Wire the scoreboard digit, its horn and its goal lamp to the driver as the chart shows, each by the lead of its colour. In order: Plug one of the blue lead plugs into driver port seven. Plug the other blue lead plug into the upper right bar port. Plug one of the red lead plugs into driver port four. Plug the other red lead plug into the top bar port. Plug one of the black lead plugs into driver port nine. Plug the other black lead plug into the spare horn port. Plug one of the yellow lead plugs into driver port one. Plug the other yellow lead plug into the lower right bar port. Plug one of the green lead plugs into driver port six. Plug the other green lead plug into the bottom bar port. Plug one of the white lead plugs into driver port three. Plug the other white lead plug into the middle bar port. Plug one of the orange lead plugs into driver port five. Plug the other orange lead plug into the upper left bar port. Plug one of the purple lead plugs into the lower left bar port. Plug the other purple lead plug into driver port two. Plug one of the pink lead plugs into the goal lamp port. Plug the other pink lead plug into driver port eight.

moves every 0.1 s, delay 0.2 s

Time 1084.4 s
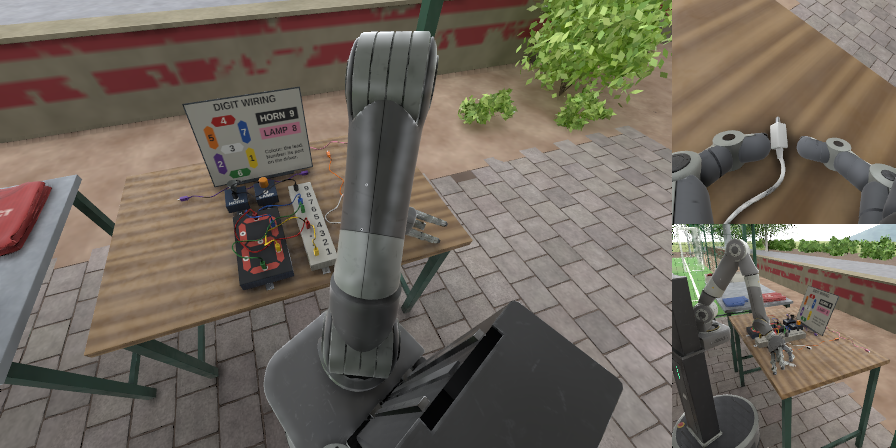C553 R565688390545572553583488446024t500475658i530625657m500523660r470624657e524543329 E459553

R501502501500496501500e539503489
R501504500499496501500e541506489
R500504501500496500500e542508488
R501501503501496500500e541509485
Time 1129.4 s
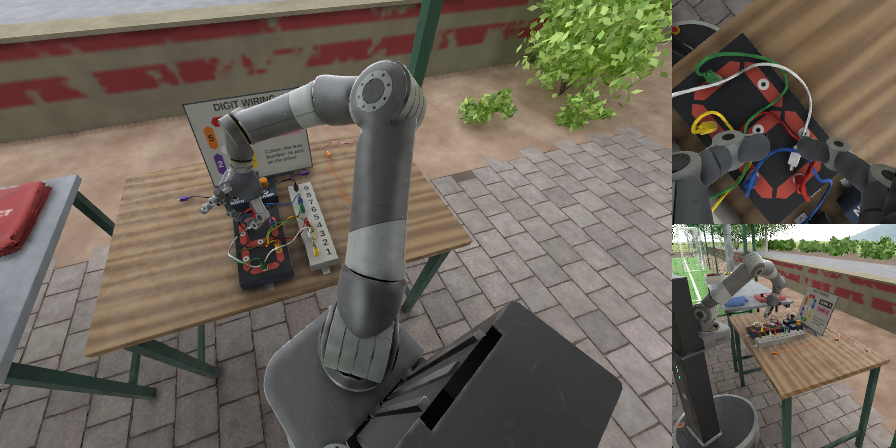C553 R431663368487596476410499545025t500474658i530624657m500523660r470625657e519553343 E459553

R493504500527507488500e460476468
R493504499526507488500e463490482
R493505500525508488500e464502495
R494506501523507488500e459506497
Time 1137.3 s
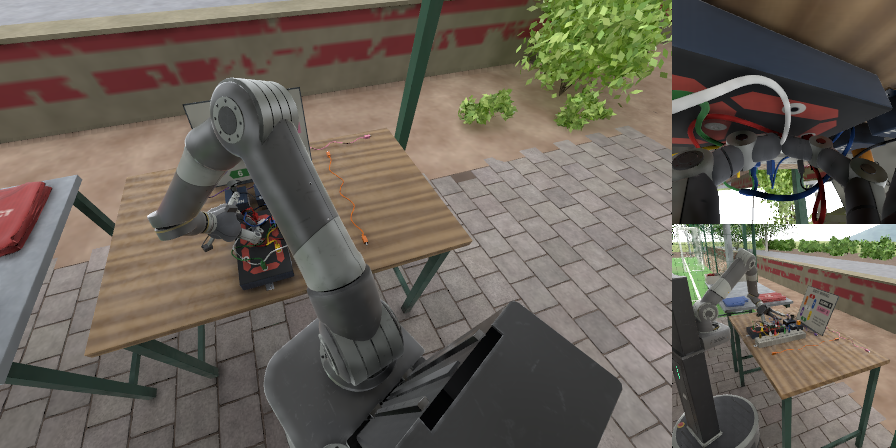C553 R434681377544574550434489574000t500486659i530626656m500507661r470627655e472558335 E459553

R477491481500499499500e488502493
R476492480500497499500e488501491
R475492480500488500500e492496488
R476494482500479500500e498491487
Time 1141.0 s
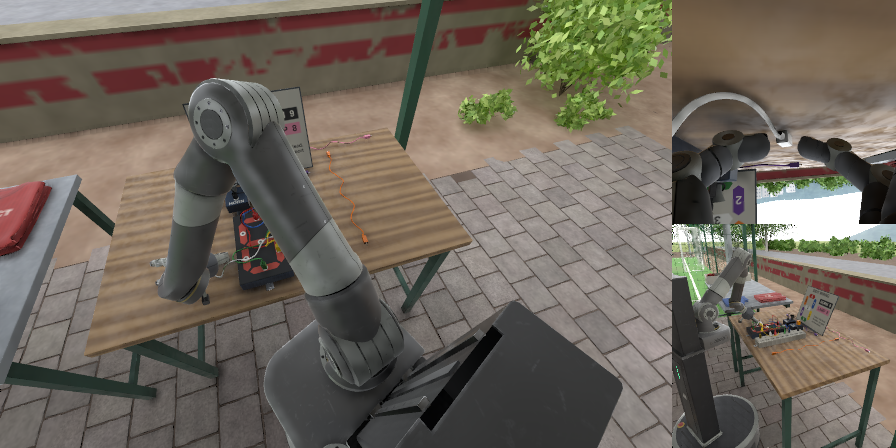C553 R396688350467573560408489463025t500475658i530625656m500523660r470625657e469556330 E459553

R500492504
R500495503
hold
hold
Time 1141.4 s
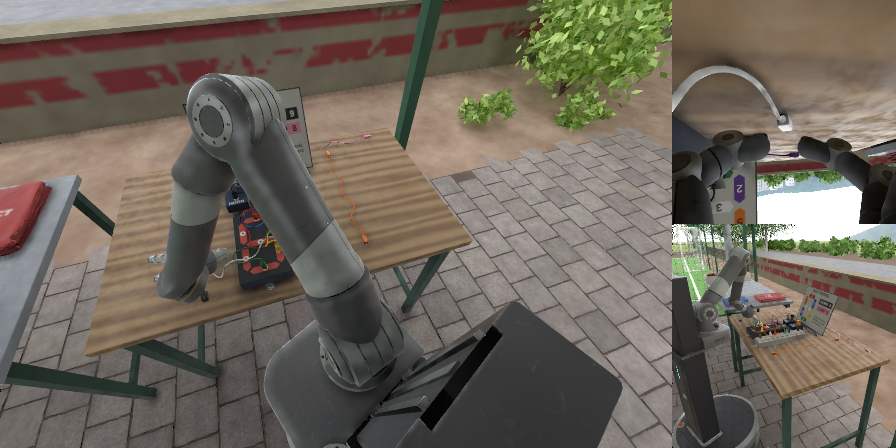C553 R396685351466571562408489463025t500475658i530625656m500523660r470625657e470554328 E459553

hold
R498503502501496500500
R497505504501491500500
R498507505500486500500
R498508505500483501500
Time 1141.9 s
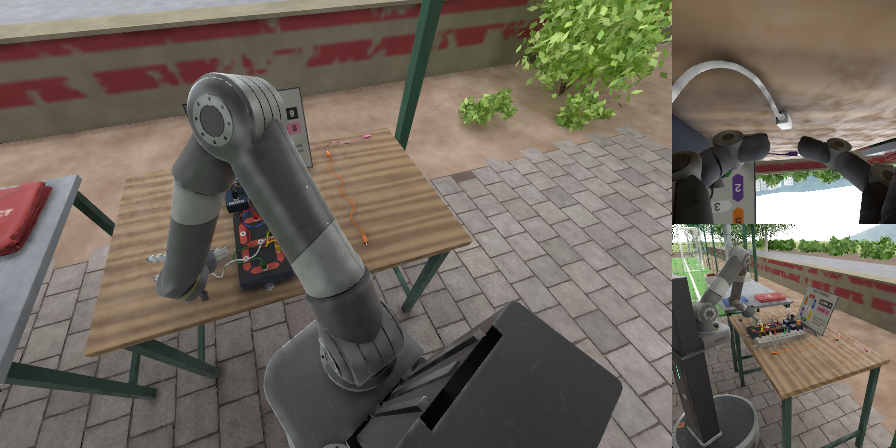C553 R395686352464570561410489459025t500475658i530625656m500523660r470625657e471554330 E459553

R498509504500487501500
R497510503500493500500
R497509502
R499507501
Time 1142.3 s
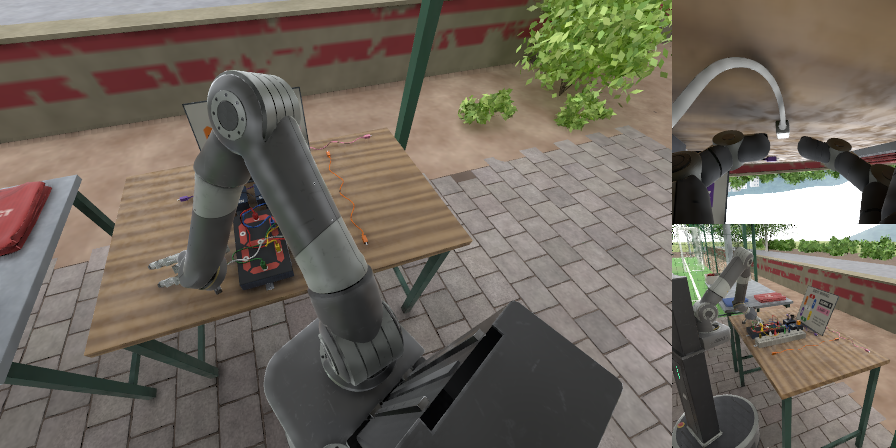C553 R394689353452570553420489441025t500475658i530625656m500523660r470625657e474556335 E459553

R500504501
Ri500502498
R500502500
Rt500500501
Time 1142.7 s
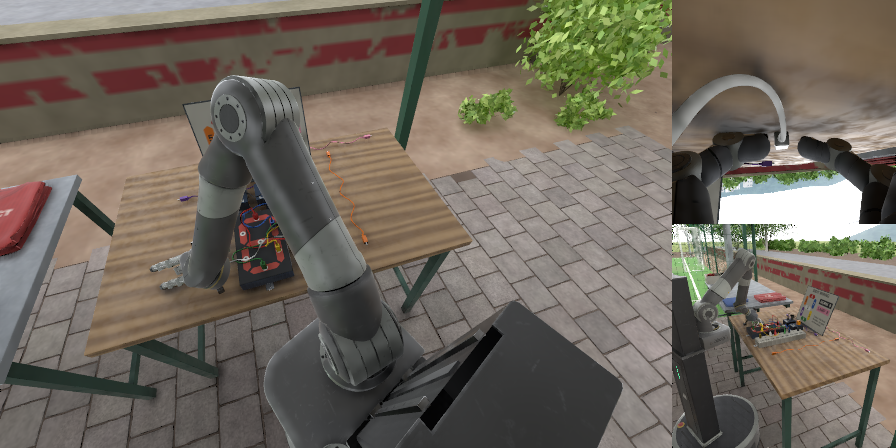C553 R393691354451570552420489440025t500475657i530626656m500523660r470625657e473558336 E459553

hold
Rt500503501i500498501m500496500
Rt500504501m500495500
Ri500499501
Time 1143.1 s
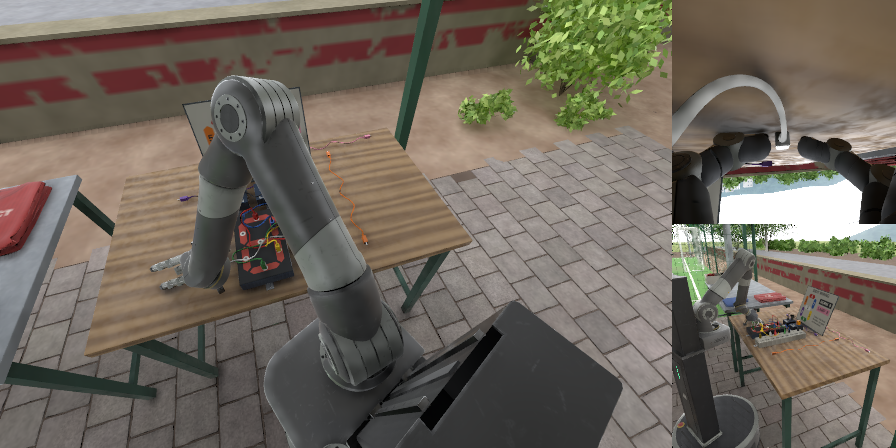C553 R393691354451570552420489440023t500476657i530626656m500523660r470625657e473558336 E459553

Rt500504500m500495500
Rt500503500m500495500
Rt500503500m500495500
Rt500503500m500495500
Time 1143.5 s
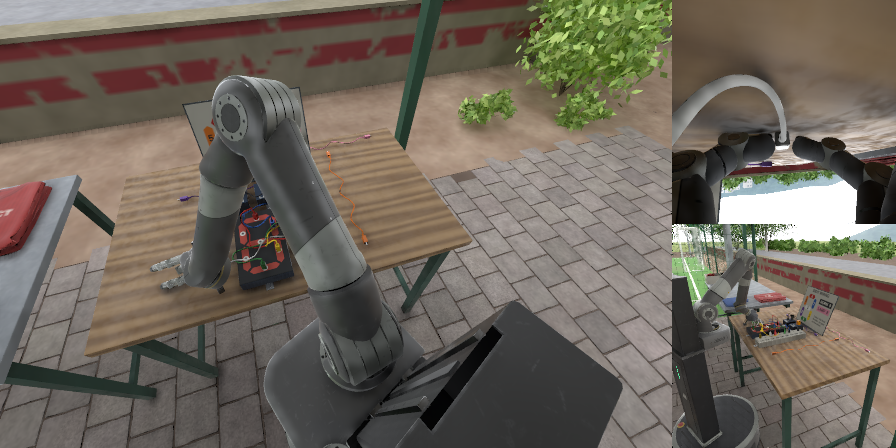C553 R393691354451570552420489440013t500480658i530625657m500517660r470625657e474558336 E459553

Rt500503498i500499501m500494496r500499501
Rt500512493i500496504m500480487r500496504
Rt500520487i500492507m500469476r500492507
Rt500521486i500490508m500467474r500491508
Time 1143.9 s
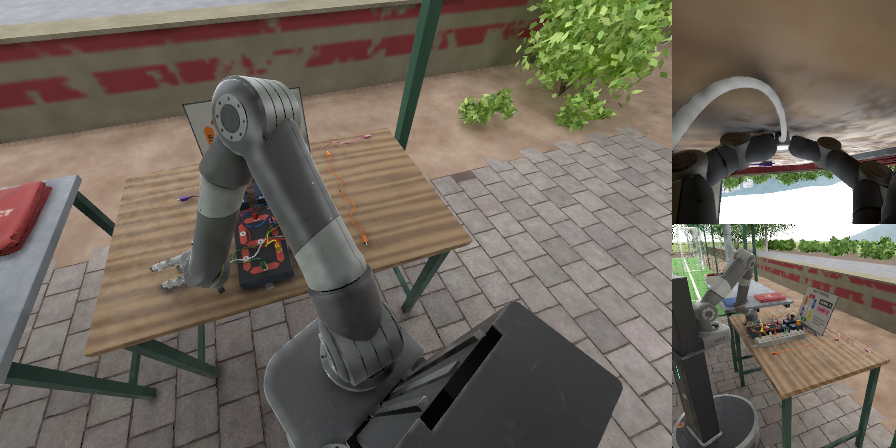C553 R393692354451570552420489440008t500482657i530625657m500514659r470624658e474558336 E459553

Rt500523485m500466474r500492507
Ri500491507r500491506
Rr500493505
Rm500465473r500496503
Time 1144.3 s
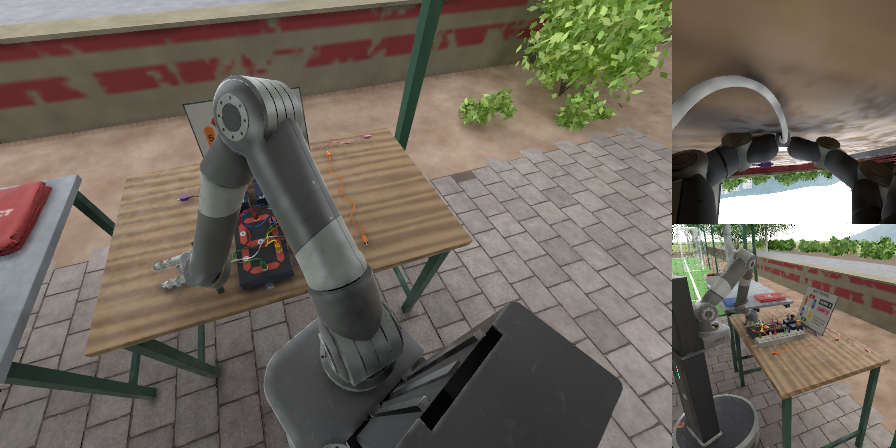C553 R393691354450570551421488440007t500483657i530622659m500513659r470613667e474558337 E459553

Ri500505495r500509494
Ri500509492r500509493
Rt500522485i500512489r500510493
Ri500508493r500509493
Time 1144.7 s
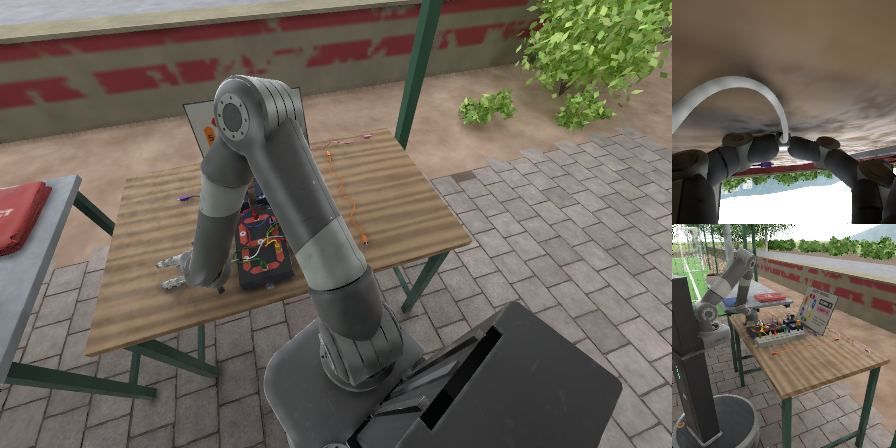C553 R393692354451570551421488440007t500483657i530625656m500514659r470612668e474558337 E459553

Ri500500501
Ri500496504r500509492
Ri500494506r500508493
hold
